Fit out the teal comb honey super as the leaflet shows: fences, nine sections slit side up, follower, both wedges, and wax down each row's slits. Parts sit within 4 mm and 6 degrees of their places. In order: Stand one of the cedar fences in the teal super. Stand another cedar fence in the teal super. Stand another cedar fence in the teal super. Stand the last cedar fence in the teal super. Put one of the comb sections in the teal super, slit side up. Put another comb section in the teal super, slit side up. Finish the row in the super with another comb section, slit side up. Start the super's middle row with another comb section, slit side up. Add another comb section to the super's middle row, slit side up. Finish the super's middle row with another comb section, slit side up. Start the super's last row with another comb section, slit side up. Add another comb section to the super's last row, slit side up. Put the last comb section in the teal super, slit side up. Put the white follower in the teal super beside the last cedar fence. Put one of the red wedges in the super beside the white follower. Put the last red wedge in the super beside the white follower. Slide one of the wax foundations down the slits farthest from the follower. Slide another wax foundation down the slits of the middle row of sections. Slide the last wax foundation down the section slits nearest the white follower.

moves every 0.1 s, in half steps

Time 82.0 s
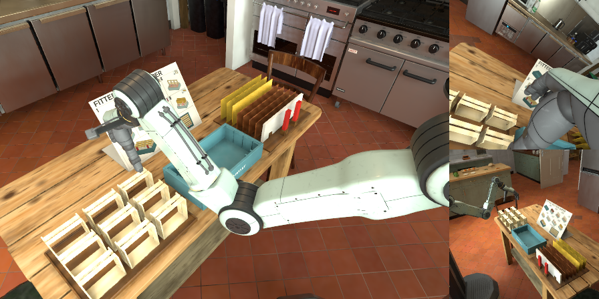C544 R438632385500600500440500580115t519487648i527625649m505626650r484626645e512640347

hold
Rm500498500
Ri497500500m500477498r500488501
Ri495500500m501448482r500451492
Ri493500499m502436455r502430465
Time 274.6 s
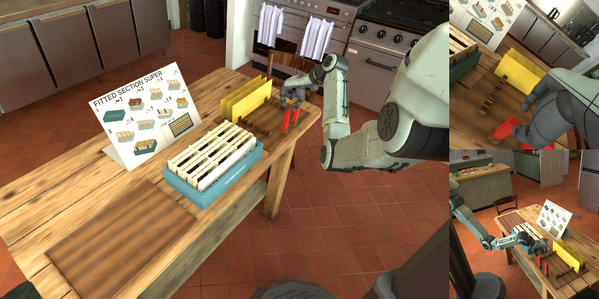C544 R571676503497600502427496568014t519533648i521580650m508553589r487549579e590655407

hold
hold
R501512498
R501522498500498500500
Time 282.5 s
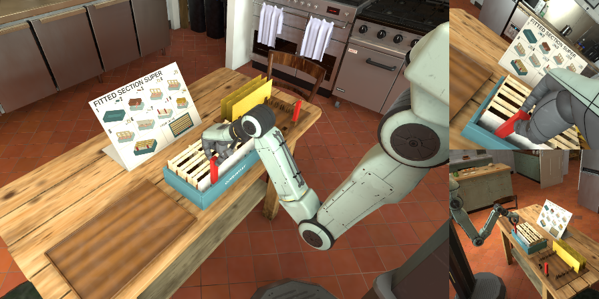C544 R494670416495600503427494568002t520541648i521571650m508554576r487552567e569675357

R500526500
R500544500502498501500
R500554500502496501500
R500548500502496501500
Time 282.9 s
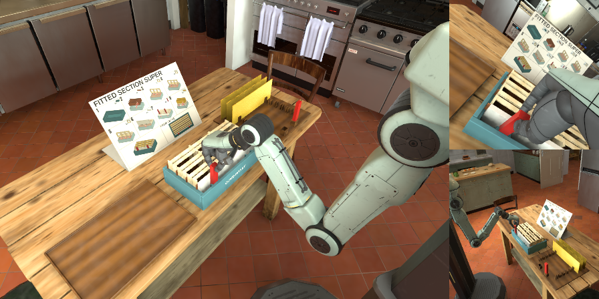C544 R494679416495600504426494567002t520541648i521571650m508554576r487552567e574676353

R500534500
R500520500
R500512500
R500508500
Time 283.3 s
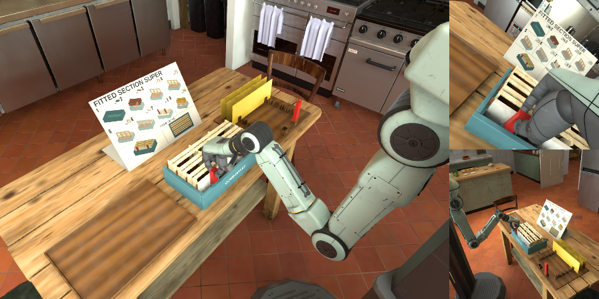C544 R494684416495600504425493566002t520541648i521572650m508554576r487552567e577676350

hold
hold
R500500500
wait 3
Rt500505499i501495499
Rt500501500i500499500
Rt500499500i500501500
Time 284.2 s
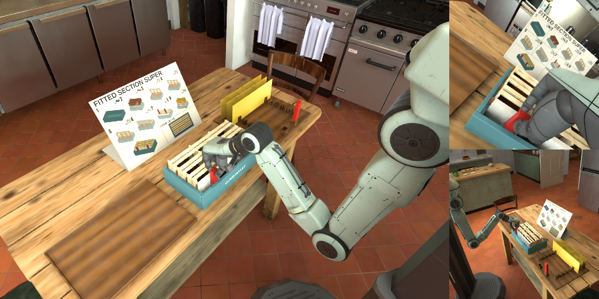C544 R494684416495600504425493566004t520540649i521573650m508554576r487552567e577676350

hold
Rt500499500i500501500
Rt500499500
Rt500496500i499504500
hold
Rm500500502r500499503
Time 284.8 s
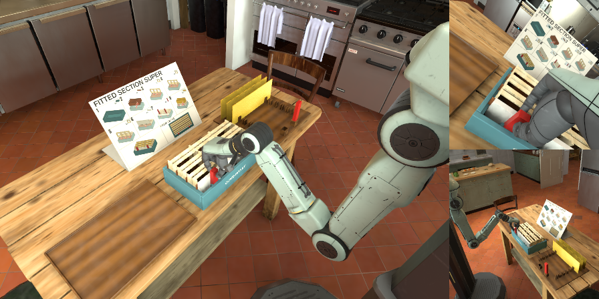C544 R494685416495600504425493566010t520536649i521577650m508554576r487552567e577676350

Rt500498500m500501505r500498507
Rm500500506r500497508
Rm499498509r500498508
hold
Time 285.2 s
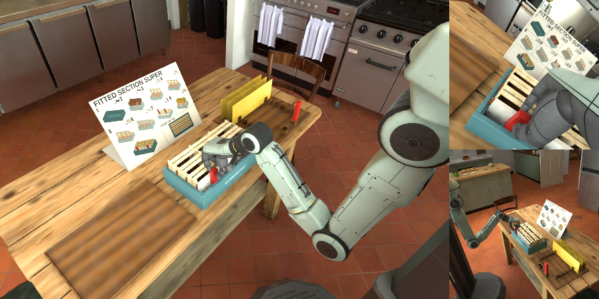C544 R494684416495600504425493566011t520535648i520578650m508553583r487548576e577676350

Rr500500503
Rm500500503
R500494500t500498500i500502500r500500501
R500482500
R506468505
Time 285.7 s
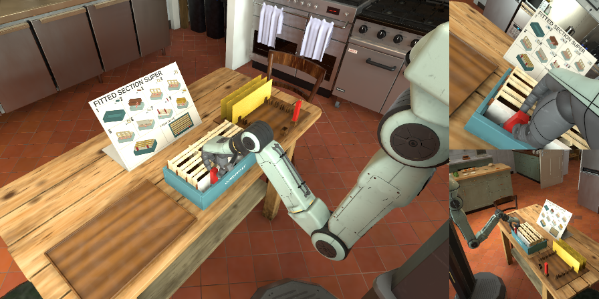C544 R494683416494600504425493566013t519534649i521579650m508552589r487548579e576676351

R519454521m500500501
R536452540
R555470564
R568488579
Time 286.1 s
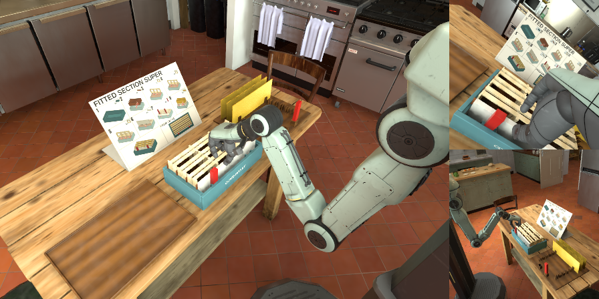C544 R501674424494600504425493566013t519533648i521579650m508552590r487548579e573676357

R573498582
R573498582499502497500
R573500582
R571500581
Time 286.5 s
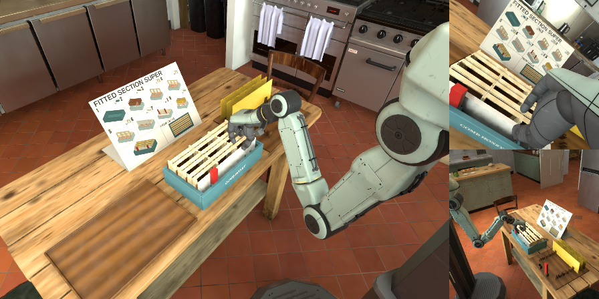C544 R515674440495600503425494566013t519533648i521579650m508552590r487548579e574674365

R571500581501502498500
R572498584
R572500584501502498500
R573500582499502497500
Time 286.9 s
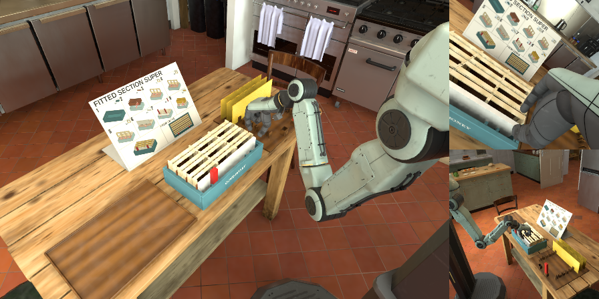C544 R533674461495600503426494567013t519533648i521579650m508552590r487548579e576671377

R571500581
R571500581501502498500
R573500582
R572498579501502498500
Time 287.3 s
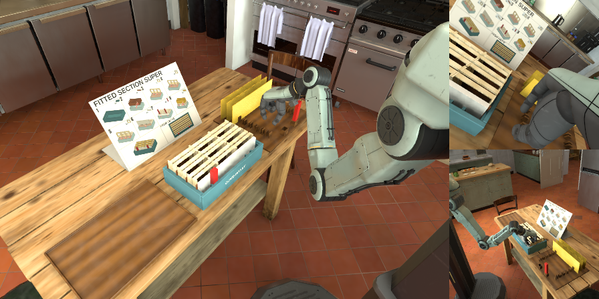C544 R547674476496600502426495567013t519533648i521579650m508552590r487548579e581666390

R571498581
R573498582501502498500
R571500581
R571500581501502498500
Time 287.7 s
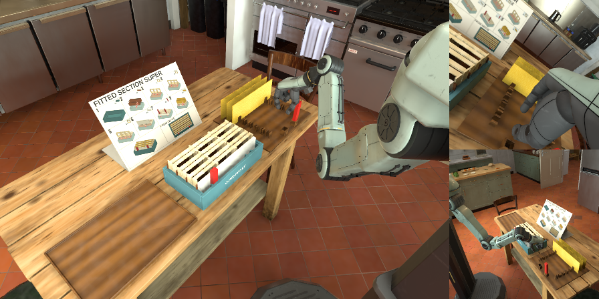C544 R563674494497600502427496568013t519533648i521579650m508552590r487548579e588658403

R571500581
R569500580
R564504573
R552506560
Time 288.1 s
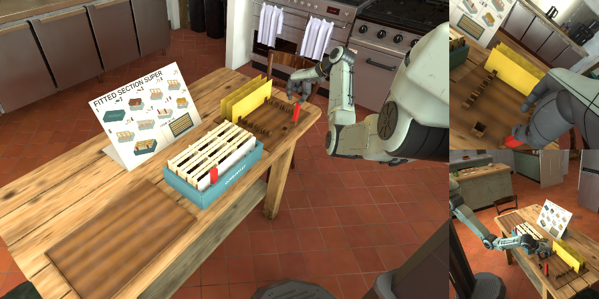C544 R580674514497600501427497568013t519533648i521579650m508552590r487548579e595646416

R534512540
R518512522
hold
R499502502
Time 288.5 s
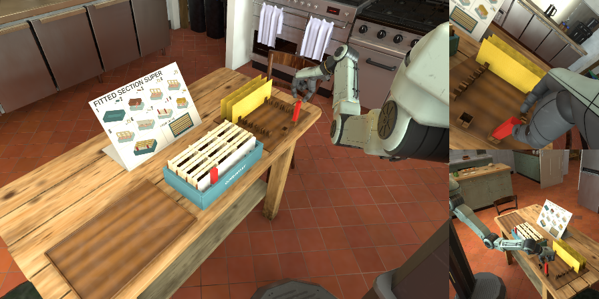C544 R586676520497600502427497568013t519533648i521579650m508552590r487548579e598642420

hold
hold
R501510498
R501522498500502500500
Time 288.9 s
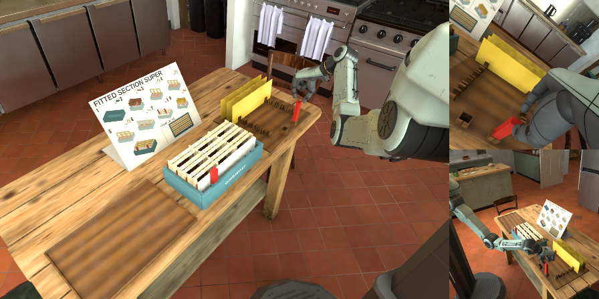C544 R586677520497600502427496569013t519533648i521579650m508552590r487548579e598642420

R501530498
R501530498
R500522500
R500512500
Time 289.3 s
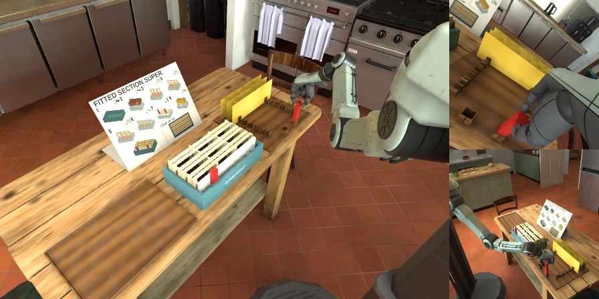C544 R586683520497600502428497569013t519533648i521579650m508552590r487548579e597644418

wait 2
R500500500
hold
Rt500501500i500497500
Rt500505500i500494500
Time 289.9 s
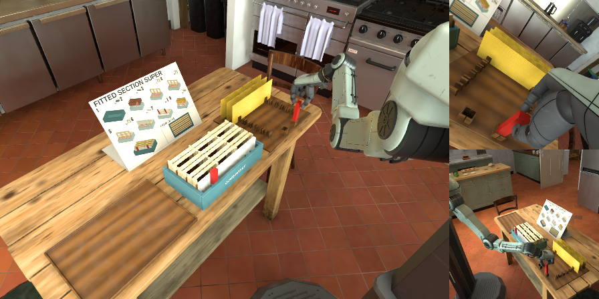C544 R586684520497600502428497569013t519533648i521579650m508552590r487548579e597644418

Rt500508500i500494500
Ri501494500
Ri501494500
Rt500501500i500498500
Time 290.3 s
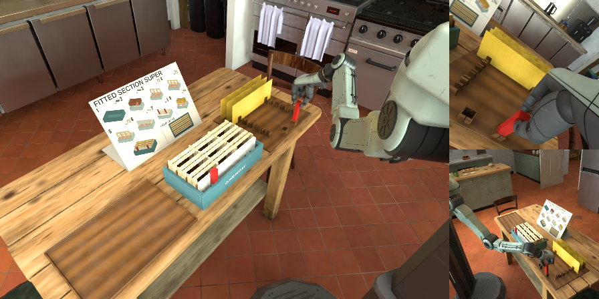C544 R586684520497600502428497569003t519540649i521572651m508552590r487548579e597644418

Rt500503499i500496498m500500499
Rt501507498i501493497m500500497r500501497
Rt501510497i502490497m500499496r500500496
Rm500500496
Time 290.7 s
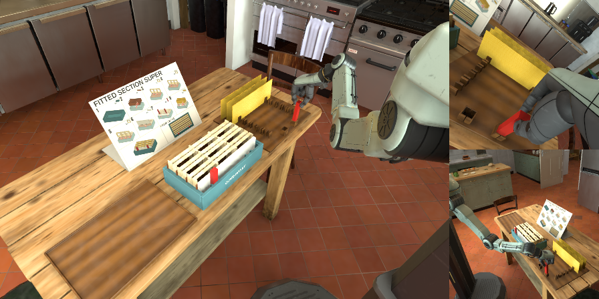C544 R586684520497600502428497569002t520540648i521571650m508552587r487549577e597644418

Rm500500496r500500497
Ri501490497m500500496r500500497
Rm500500496r500500497
R500498500m500500496r500501497
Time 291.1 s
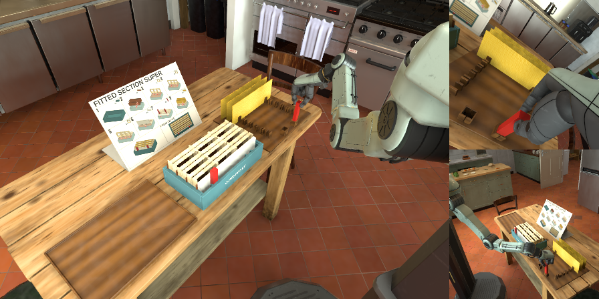C544 R586684520497600502428497569001t520541648i521571650m508552582r487549573e597644418

R498486499m500500496r500501497
R498470499
R500448500m500501497r500501497
R499430497
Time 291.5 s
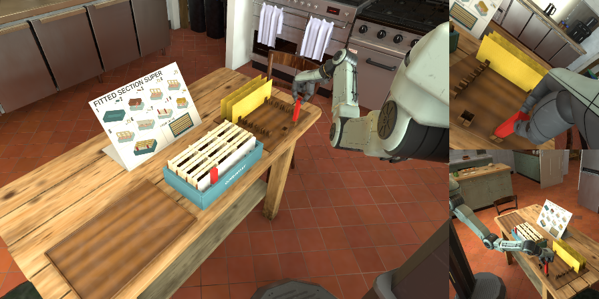C544 R586678520497600502428496569002t519541648i521571650m508553578r487550570e598643419

R488420485
R473424469m500501499r500501499
R455448448497500501500
R440476432494500504500
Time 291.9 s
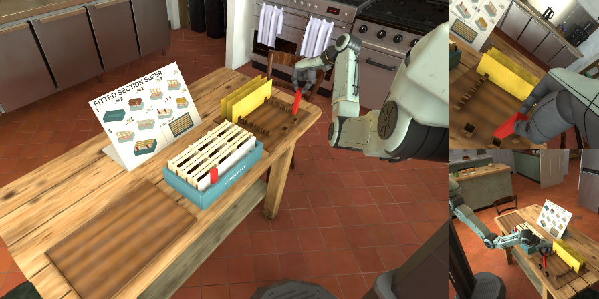C544 R582663515497600503428496569002t519541648i521571650m508554576r487551568e595644418

R435494425493500505500
R433500424492498507500
R433502424491498509500
R433502424489500508500
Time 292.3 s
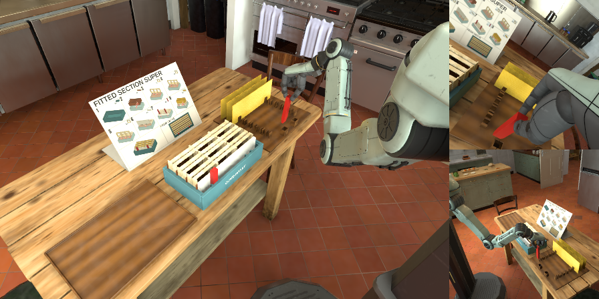C544 R566661496492600498428496569003t519541648i521571650m508554576r487551568e589654409

R433502424490500506500
R433502424492500507500
R432502423492498507500
R432502423491498509500
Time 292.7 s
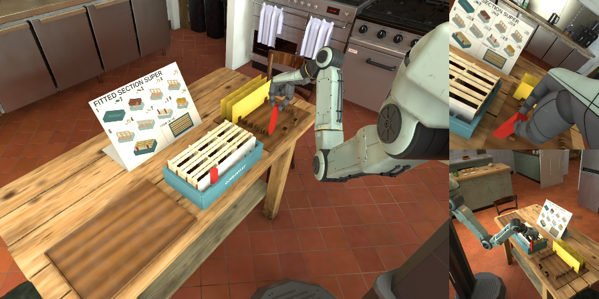C544 R551661479488599493428496570003t519541648i521571650m508554576r487551568e583661400

R433502424489500508500
R435504425490500506500
R441504430
R449508441496498503500
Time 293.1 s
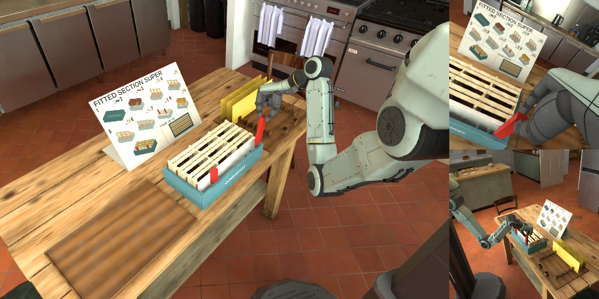C544 R537662463484598488429497570003t519541648i521571650m508554576r487551568e578666390

R464512460t502510497i501491497
R480516477
R493512492499500502500
R498504499
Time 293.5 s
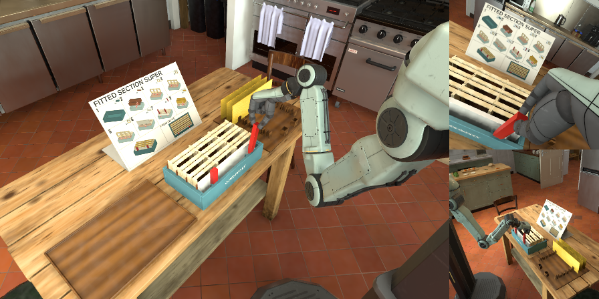C544 R532664457483598488428497570002t520541648i521571650m508554576r487551568e577668384

hold
hold
R495504502503498504500
R489508504506496505500
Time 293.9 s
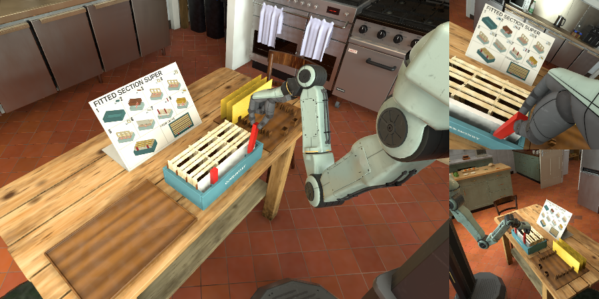C544 R531665457482598488428495569002t520541648i521571650m508554576r487551568e577669384

R491512504
R493516505
R496514503
R499512502
